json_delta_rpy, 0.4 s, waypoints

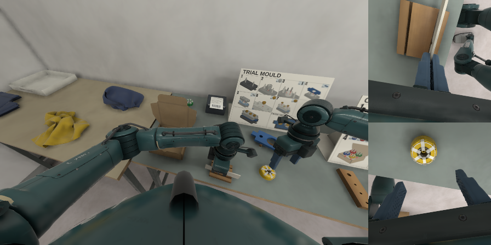R 315 -362 112, -22 -5 -97, 22 -97 0, 80. L 317 -130 59, 0 -1 -100, -94 33 0, 2. Base. Head 0 46. Camera 110 0 534, 70 0 -72, 0 -100 0

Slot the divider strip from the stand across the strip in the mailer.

{"left": {"position": {"x": 7.1, "y": 9.1, "z": 34.5}, "rotation": {"roll": 0.5, "pitch": 0.4, "yaw": 8.1}, "grip": 0.03}, "base": {"forward": -0.1, "left": -0.1, "turn_left": 0.0}}
